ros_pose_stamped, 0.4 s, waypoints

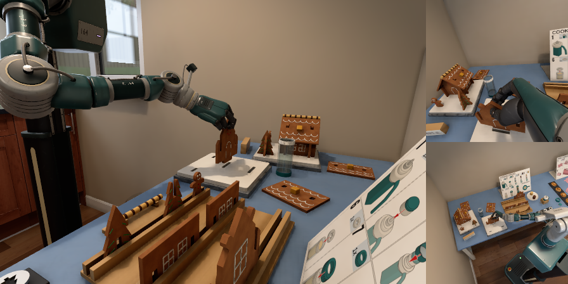R 573 -15 170, 37 63 -69, 89 -45 7, 3, tips 15 36 124, 23 54 126, 7 54 125, -10 43 56, -22 41 51. Base. Camera 622 -772 308, -12 96 -25, 99 13 2
pose: {position: {x: 0.5733, y: -0.0150, z: 0.1703}, orientation: {x: -0.776, y: -0.490, z: -0.353, w: 0.181}}
gripper: {position: 0.0027}
thumb: {thumb_x: 0.0151, thumb_y: 0.0362, thumb_z: 0.1241}
index: {index_x: 0.0233, index_y: 0.0536, index_z: 0.1257}
middle: {middle_x: 0.0066, middle_y: 0.0543, middle_z: 0.1251}
ring: {ring_x: -0.0098, ring_y: 0.0428, ring_z: 0.0558}
little: {little_x: -0.0217, little_y: 0.0414, little_z: 0.0507}
base: {forward: 0.0000, left: 0.0000, turn_left: 0.000}

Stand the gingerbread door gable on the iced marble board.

pose: {position: {x: 0.5730, y: -0.0144, z: 0.1647}, orientation: {x: -0.776, y: -0.491, z: -0.353, w: 0.180}}
gripper: {position: 0.0000}
thumb: {thumb_x: 0.0172, thumb_y: 0.0542, thumb_z: 0.1178}
index: {index_x: 0.0214, index_y: 0.0427, index_z: 0.1215}
middle: {middle_x: 0.0060, middle_y: 0.0465, middle_z: 0.1211}
ring: {ring_x: -0.0099, ring_y: 0.0422, ring_z: 0.0560}
little: {little_x: -0.0213, little_y: 0.0414, little_z: 0.0507}
base: {forward: 0.0000, left: -0.0001, turn_left: 0.000}
